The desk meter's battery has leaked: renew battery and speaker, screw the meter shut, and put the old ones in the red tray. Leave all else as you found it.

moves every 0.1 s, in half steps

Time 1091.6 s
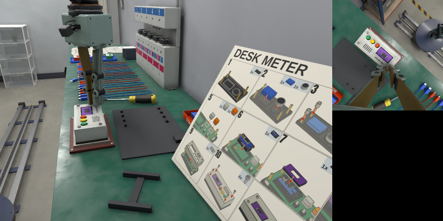C523 R447566428500600500416500555014e380384433

R500500500500420500500
R500500500500420500500
R500500500500420500500
R500500500500420500500
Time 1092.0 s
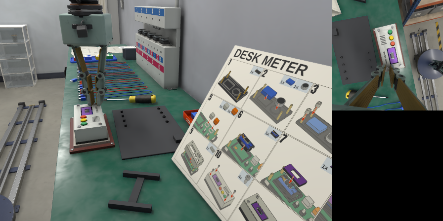C523 R447566428500600500400500503014e380384433

R500500500500420500500
R500500500500420500500
R500500500500420500500
R500500500500420500500
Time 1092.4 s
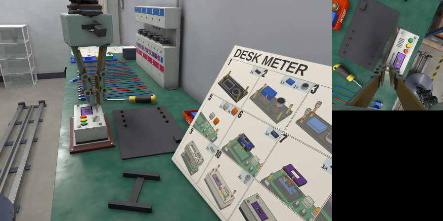C523 R447566428500600500421500439014e380384433

R500500500500420500500
R500500500500418500500
R500500500500420500500
R500500500498420499500
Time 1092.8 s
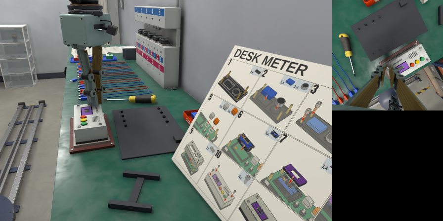C523 R447566428500600501471500404014e380384433

R500500500498420499500
R500500500500420500500
R500500500500420500500
R500500500500420500500
